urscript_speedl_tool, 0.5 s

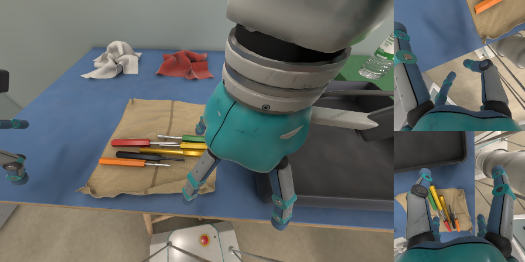R 47 186 87, 1 100 0, -83 0 -55, 125, tips 0 -70 124, 75 0 122, 0 69 125, -75 0 122. L -263 199 69, 1 100 0, 96 0 28, 24, tips 0 19 123, 96 0 108, 0 -19 124, -96 0 109. Base. Head -9 52. Camera 277, 0 79 62, 100 0 0

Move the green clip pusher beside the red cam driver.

speedl(in_tool([-0.017, 0.003, -0.001, 0.00, 0.00, -0.01]), a=5) # right
rq_move(34) # right
set_thumb([0.000, 0.024, 0.000]) # right
set_index([-0.026, 0.000, 0.000]) # right
set_middle([0.000, -0.023, -0.001]) # right
set_ring([0.025, 0.000, 0.000]) # right
speedl(in_tool([0.000, 0.000, 0.000, 0.00, 0.00, 0.00]), a=5) # left
rq_move(206) # left
set_thumb([0.000, 0.000, 0.000]) # left
set_index([0.000, 0.000, 0.000]) # left
set_middle([0.000, 0.000, 0.000]) # left
set_ring([0.000, 0.000, 0.000]) # left
set_base([0.000, 0.000, 0.000])
set_head([0.00, 0.00])
